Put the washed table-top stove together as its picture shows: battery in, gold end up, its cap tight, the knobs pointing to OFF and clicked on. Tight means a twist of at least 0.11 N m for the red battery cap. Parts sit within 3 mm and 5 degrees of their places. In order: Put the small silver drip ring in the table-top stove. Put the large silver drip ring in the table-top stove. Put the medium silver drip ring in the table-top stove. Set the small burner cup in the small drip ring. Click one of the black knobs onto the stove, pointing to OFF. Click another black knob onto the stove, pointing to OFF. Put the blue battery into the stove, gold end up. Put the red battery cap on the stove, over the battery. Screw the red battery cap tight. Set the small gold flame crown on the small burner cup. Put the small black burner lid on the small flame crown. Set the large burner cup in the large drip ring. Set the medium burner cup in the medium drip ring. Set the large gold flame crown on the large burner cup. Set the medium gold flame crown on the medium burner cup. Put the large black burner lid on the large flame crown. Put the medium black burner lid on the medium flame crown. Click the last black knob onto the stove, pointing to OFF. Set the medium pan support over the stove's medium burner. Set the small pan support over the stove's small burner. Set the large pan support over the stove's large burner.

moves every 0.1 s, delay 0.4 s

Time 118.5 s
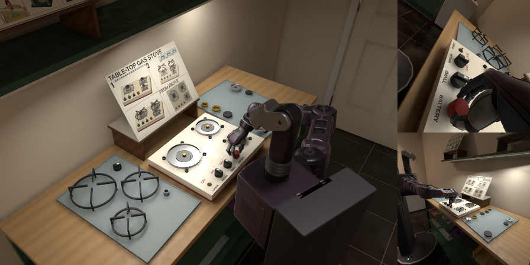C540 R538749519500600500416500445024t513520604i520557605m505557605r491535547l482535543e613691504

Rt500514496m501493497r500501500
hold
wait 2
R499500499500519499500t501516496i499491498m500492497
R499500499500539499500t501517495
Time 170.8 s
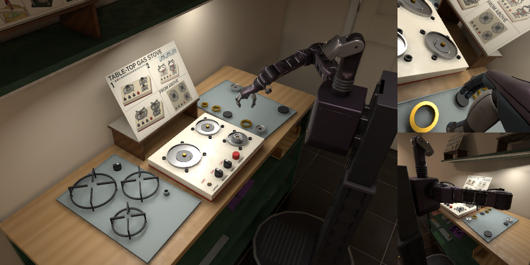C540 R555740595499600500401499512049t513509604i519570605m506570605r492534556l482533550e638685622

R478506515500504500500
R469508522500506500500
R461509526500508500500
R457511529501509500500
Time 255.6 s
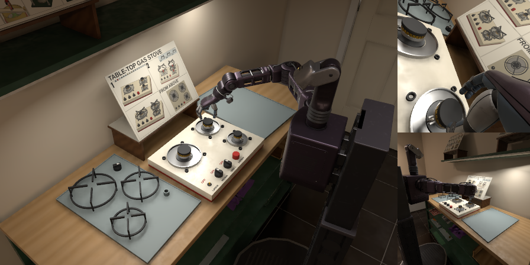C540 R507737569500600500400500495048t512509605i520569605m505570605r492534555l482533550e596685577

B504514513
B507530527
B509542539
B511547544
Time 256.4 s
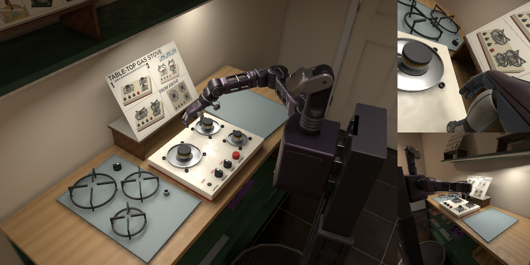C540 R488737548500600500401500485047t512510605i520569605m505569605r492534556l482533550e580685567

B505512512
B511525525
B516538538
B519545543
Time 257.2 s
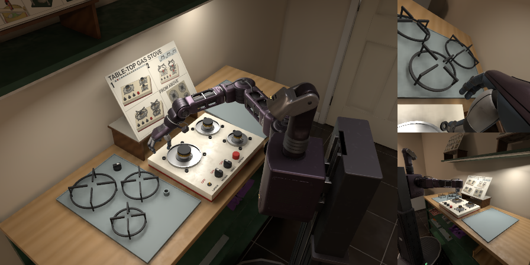C540 R455737507500600500405500468047t512510605i520569605m505569605r492534556l482533550e542685541

hold
hold
hold
hold
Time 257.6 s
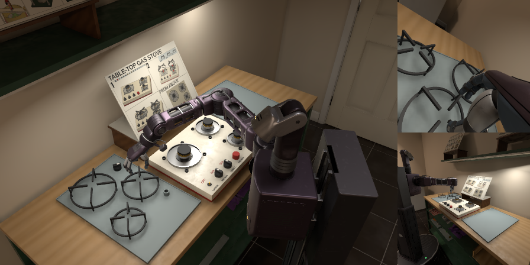C540 R439737482501600501408501460047t512510605i520569605m505569605r492534556l482533550e521685522

hold
hold
hold
R497500502500503500500
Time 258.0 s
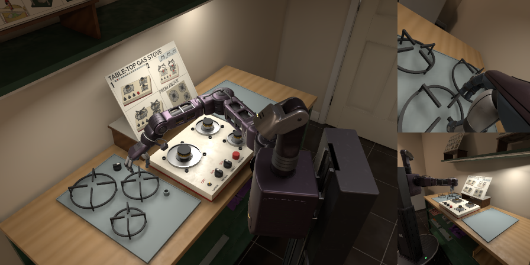C540 R440737484500600500408500460047t512510605i520569605m505569605r492534556l482533550e521685522

R492502506500507500500
R485504513500513500500
R478506521500520500500
R472509528500525500500
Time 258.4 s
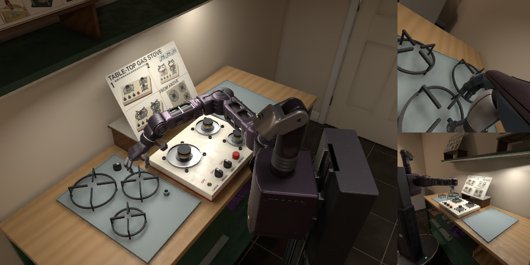C540 R440737484500600500408500461047t512510605i520569605m505569605r492534556l482533550e521685522

R467510531500529501500
R465512532501531501500
R465516532501531500500
R470520529501527500500
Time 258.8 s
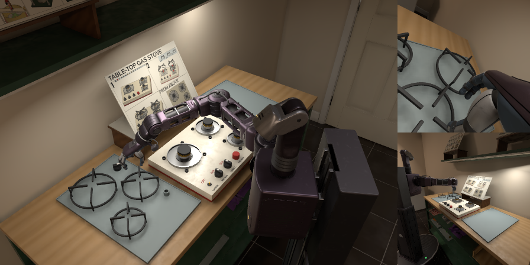C540 R432739491501600500401501484047t512510605i520569605m505569605r492534556l482533550e517686520

R476522524501522501500
R485519515501514501500
R492513507501508501500
R497506503
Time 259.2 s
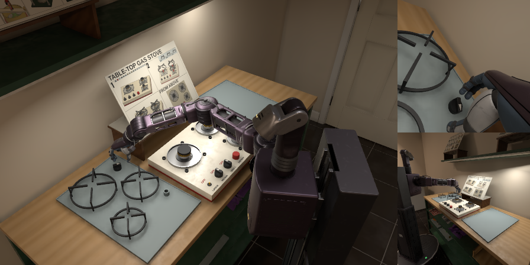C540 R417746505501600499404501528047t512510605i520569605m505569605r492534556l482533550e506689513

hold
R501500499
hold
hold
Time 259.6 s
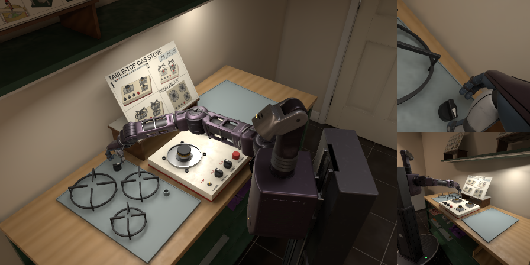C540 R410753511500600499411501545047t512510605i520569605m505569605r492534556l482533550e498694504

R499505499
R498511499501500500500e494503493
R499515499
R500516498t500505500i500495500m500495500
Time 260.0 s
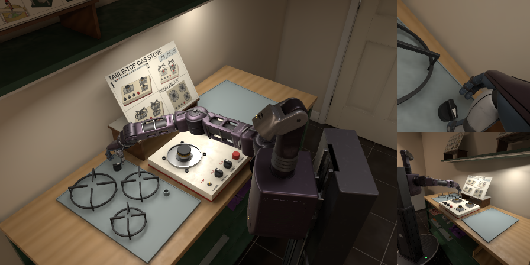C540 R410754512500600500411500545047t512510605i520569605m505569605r492534556l482533550e498694504

R501513499
R501507499i500495500m500495500
R500503499t500504500i500495500m500495500
Rt500504500i500495500m500495500
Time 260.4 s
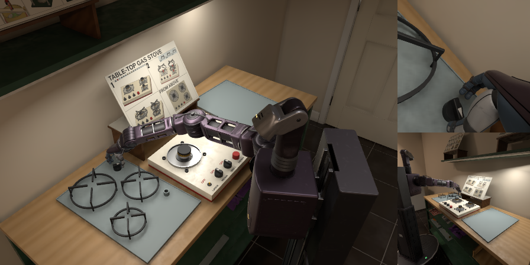C540 R410759511500600500411500545047t512510605i520569605m505569605r492534556l482533550e496696502

Rt500504500i500494500m500495500
Rt500505500i500494500m500495500
Rt500503499i500498499m500499499
Rt501511498i499496499m500496499r500500498l500500499
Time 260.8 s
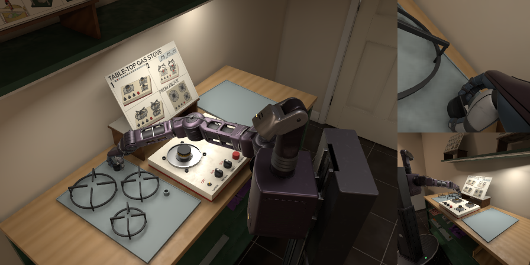C540 R409762512500600500411500545035t513515605i520562605m505562605r492534556l482533550e495698500

Rt502518495i499493498m500494497l500500498
Rt502519495i499492498m500492497r500500497
Ri499490498m500490497l501500498
Rr500500498l501500498
Rt501517496r500500498
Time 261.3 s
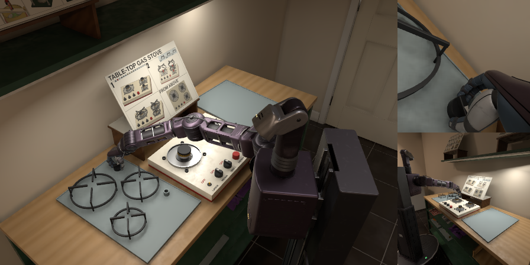C540 R409762512500600500411500545031t512516605i520560605m505560605r492534555l482533550e495699500

R502499499r500500498l500500498
hold
Rr500500498l500500498
hold
hold
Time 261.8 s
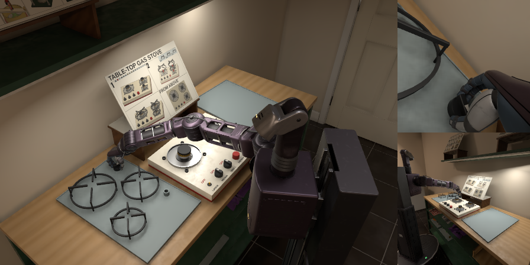C540 R409762512500600500411500545029t513518604i521559605m506559605r492534552l483533547e495699500

R502490498m499491497r500501498l500501499
R505481497500498500500
R516471493500490500500
R529465489500483500500
R542464486500476500500
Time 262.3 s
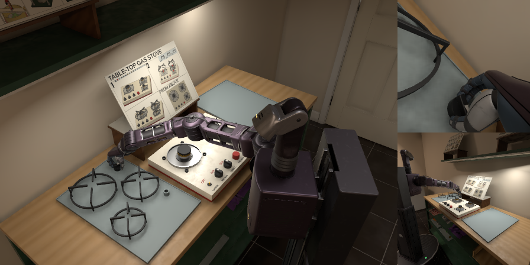C540 R410762512500600500411500545029t513518604i521559605m506559605r492533549l482533544e496699500

R549469483500471500500
R552481481499469499500e546488528
R552492481499468499500e543490522
R552498481499468499500
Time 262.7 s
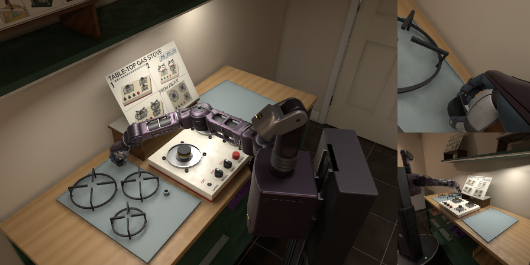C540 R416751509500600501406500533029t513518604i521559605m505559605r492534548l482534544e504692511

R553499481499469499500
R552499482499469499500
R552500482500468499500
R552500481500468499500
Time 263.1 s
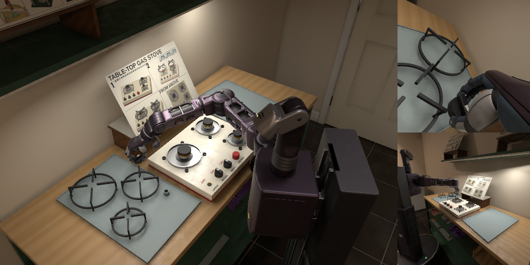C540 R438743502499600501401499489029t513518604i521559605m505559605r492534548l482534544e524686524

R551500481499469499500
R552501481499468499500
R552500482500468499500
R552500481500468499500
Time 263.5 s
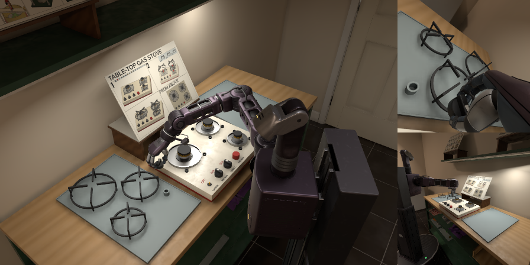C540 R461743495499600501417500445028t513518604i521559605m505559605r492534548l482534544e541686529

R550500481500469499500
R548502483500471499500
R544503485499473499500
R531505489499480498500
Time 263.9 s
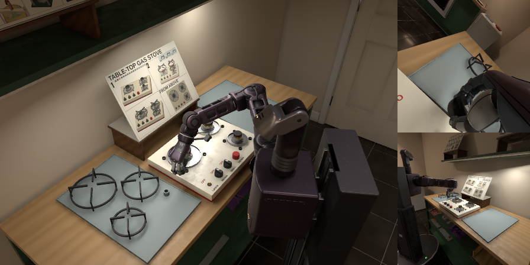C540 R483743487499600501451500413028t513518604i521559605m505559605r492534548l482534544e554685530

R517506493500489498500
R507505496500495499500
hold
hold
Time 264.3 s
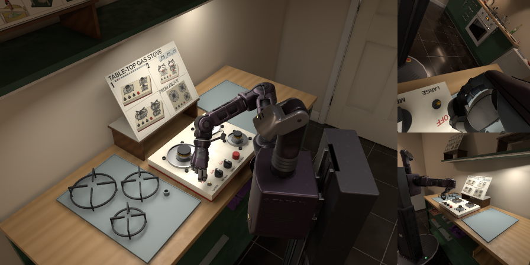C540 R504743480499600501493500400028t513518604i521559605m505559605r492534548l482534544e562683529

hold
hold
hold
R499500499
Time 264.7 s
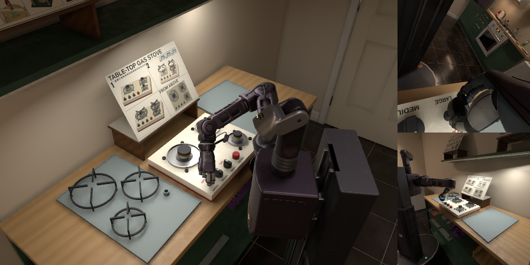C540 R509745478500600500503500400028t513518604i521559605m505559605r492534548l482534544e562683529

R498500499
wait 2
R500500499
hold
R500502500500499500500t500518495i498490497m501492497r500501499l500501499
R501504502500497500500
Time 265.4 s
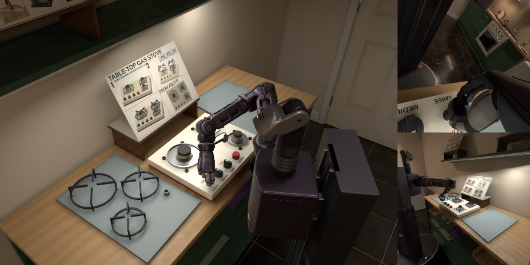C540 R508745478500600500503500400028t513518604i521559605m505559605r492534548l482534544e562683529

R501505502500497500500
R500505501500497500500
R500505500
R500505499
R500505499t503518496i498491498r499501500
R500506499
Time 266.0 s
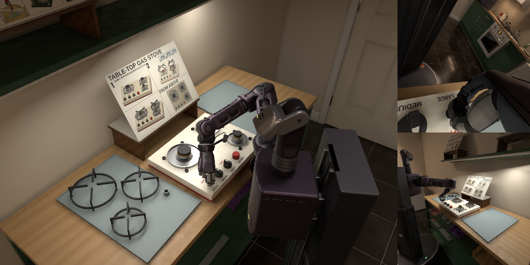C540 R509747479500600500506500400029t511518604i520558605m506559605r492535547l482535543e561684529

R499506499
R499505499
R500505500
R500505499
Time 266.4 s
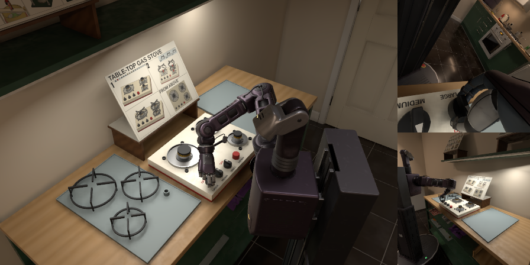C540 R509749480500600500508500400029t511518604i520558605m506559605r492535547l482535543e560684529

R500506499
R500500499
R500499500
hold
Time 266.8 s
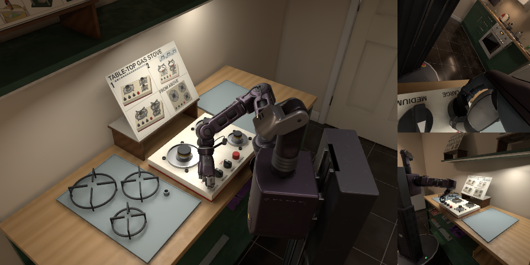C540 R509752480500600500508500400029t512518604i520559605m506559605r491536547l482535543e559684530

hold
hold
hold
hold
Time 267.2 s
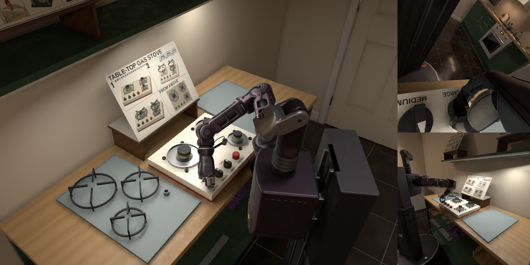C540 R509752480500600500508500400029t512518604i520559605m506559605r491536547l482535543e559685530

R500499499
R500498499
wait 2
Rt501509498i499495499m500496499
Rt500499500i500499500m500499500
Rt500498500i500502500m500502500
Rt500496500i500504500m500504500
Rt500494500i500508500m500507500r500500501l500500501
Rm500507500r500500503l501498502
Rt500498500i500504500m500504500r500499503l500498504
Rr500498506l500499503
R500494500l500500502
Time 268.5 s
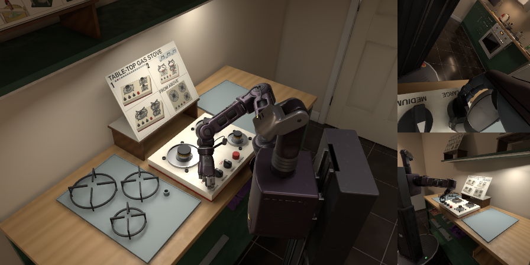C540 R509751480500600500508500400034t512515604i520561605m506562605r491536547l482535543e559684530

R500483500r500500503l500501503
R495476499500502501500r500500502
R488474500500505501500l500500501
R477481501500510503500t500512500i500488500m500488500l501499502
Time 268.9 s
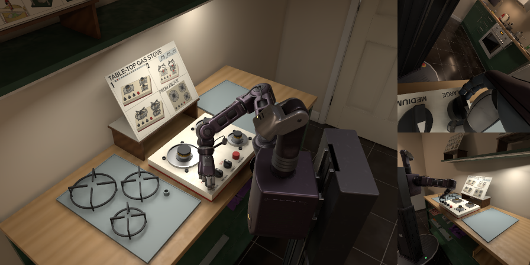C540 R509751480500600500508500400044t512511604i520567606m506568605r491535551l482533546e560684530

R464493502500515504500r500500501
R457501504501518505500t500511500i500489500m500489500
R456505504501518506500t501505499i500497499m499498499
R456507503501518506500t500502500i500498500m500498500
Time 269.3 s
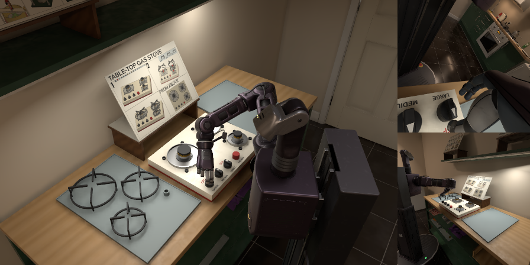C540 R506742480499600500504500400043t512511604i520567605m506568605r491534555l481534549e561683529

R456507503502519506500t501504499i500496499m500497499r500500499
R462506503502516506500t500501500i500499500m500498500r500499500
R472505502502512504500t501505499i500497499m500497499r500500499l500500499
R482503501502508503500t500499501i500502501m500501501r501500500l501500500
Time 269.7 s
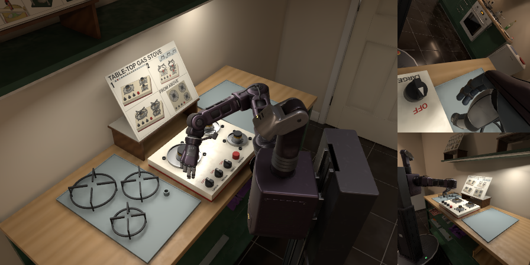C540 R489741482492600502479500402020t512523604i520555605m506556605r491534556l482533550e554685530

Rl501500500
R499500499l500500501
hold
Rr499500500
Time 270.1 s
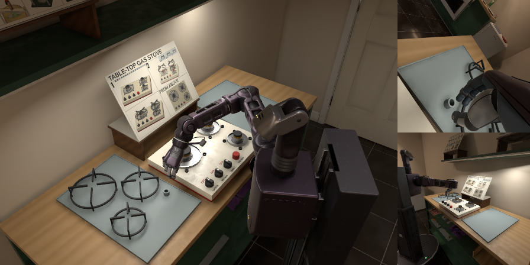C540 R473744483487599507457500410015t513526604i520553605m505554605r491534555l482533550e545687529

hold
B500501499
B504509490
B511522475
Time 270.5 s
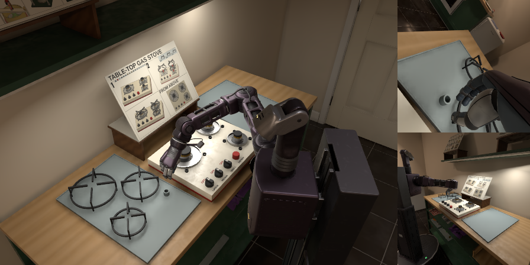C540 R471744484485599508454500411018t513524605i520555606m506555606r492534555l482533550e544687529

R499499496500500500500 B518534460
B522540453
R498500498 B522540453
B517531463
B509518478
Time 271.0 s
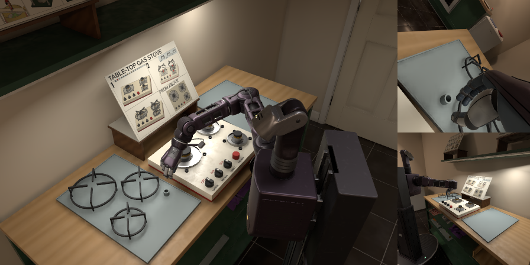C540 R471744484485599508451500413018t513524605i520555606m506555606r491534555l482533551e546687525

B503509489
B504515483
B509529469
B513541457
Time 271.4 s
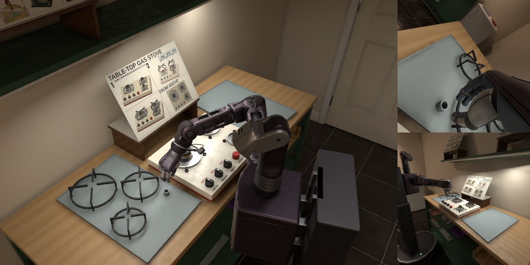C540 R470744479487599511440500420018t513524605i520555606m506555606r491534555l482533551e551687512

B514544454
B512540458
B508527472
B503512488
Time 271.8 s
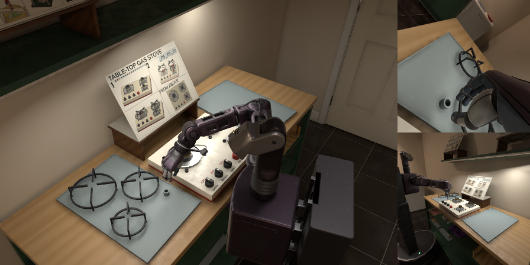C540 R472745480487599510435499424018t513524605i520555606m506555606r491534555l482533551e554687505

hold
hold
hold
hold
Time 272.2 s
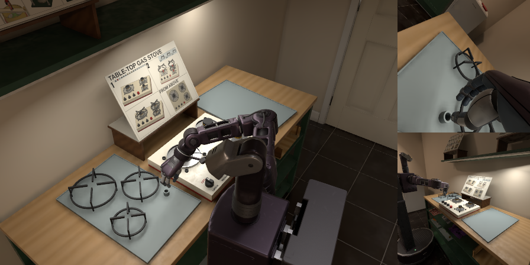C540 R472744472489599513426500432018t513524605i520555606m506555606r491534555l482533551e557687490

hold
hold
hold
R492499503501503501500
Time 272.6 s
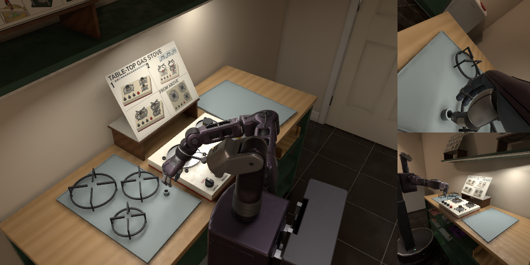C540 R473744473489599512426500433018t513524605i520555606m506555606r491534555l482533551e558687490

R483498507502508501500
R472497512503513502500
R463496516504516503500
R459497518505518503500
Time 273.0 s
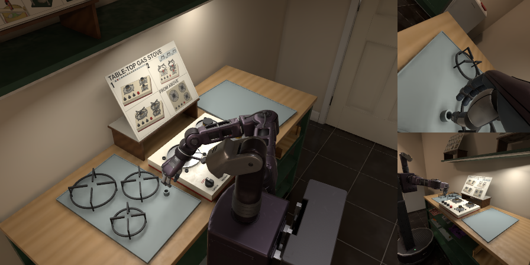C540 R472744473489599512426500433018t513524605i520555606m506555606r491534555l482533551e557687490

R458498518506518503500
R458499518506519503500
R460500518506518503500
R468502514505514502500
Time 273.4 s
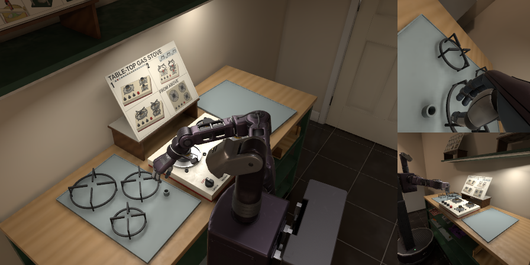C540 R461743478489598518415500447018t513524605i520555606m506555606r491534555l482533551e549689491

R479503509503510501500e480501498
R490501504502505501500
R497499501
hold
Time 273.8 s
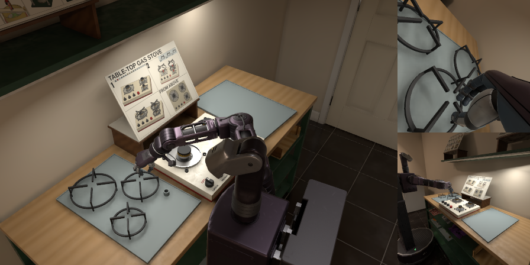C540 R443743487492596528404500471018t513524605i520555606m506555606r491534555l482533551e534692491

hold
hold
hold
hold
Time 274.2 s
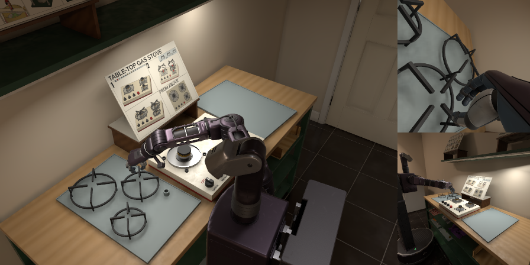C540 R437744490494595532402500480018t513524605i520555606m506555606r491534555l482533551e528692490

R501500499
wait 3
R501505498500501500500
R501511498500502500500
R501515498
R500516499t500506500i500493500m500494500
R500511499
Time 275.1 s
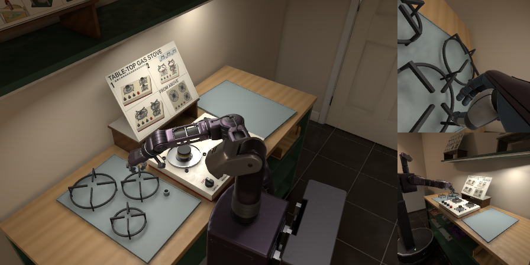C540 R438745490494595532402500480018t513524605i520555606m506555606r491534555l482533551e528693490

R500505499t500506499i500492499m500494499
Rt500506499i500492499m500494499
Rt500505500m500494500
Rt500499500i500499499
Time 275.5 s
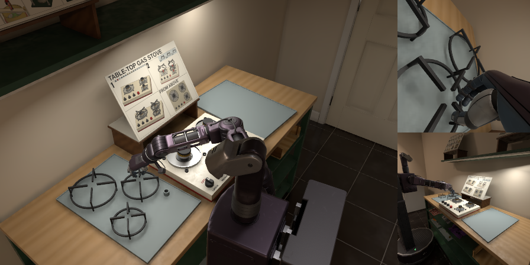C540 R438751489494595532402500482013t513526605i520552606m506552606r491534555l482533551e528695490

R501500499t500506498i498495498m499498499l500500499
Rt502520491i497490496m499493495r500500498l501500498
Rt504531484i496485494m499488492
R500499499t505532482i496484492m499486491r500500497l501500498
